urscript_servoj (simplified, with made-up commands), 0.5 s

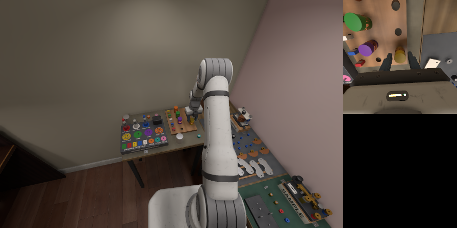R joints 8 51 94 0 34 -15, 631 -78 780, 0 0 -100, 12 -99 0, 43. Torso joints 496. Base. Camera 4 141 1528, 68 -8 -73, -11 -99 0
servoj([0.1350, 0.8942, 1.6486, -0.0020, 0.5979, -0.2540])
rq_move(154)
set_torso([0.496])
set_base([0.000, 0.000, 0.0000])

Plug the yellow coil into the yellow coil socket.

servoj([0.1349, 0.9082, 1.6435, -0.0022, 0.5903, -0.2538])
rq_move(212)
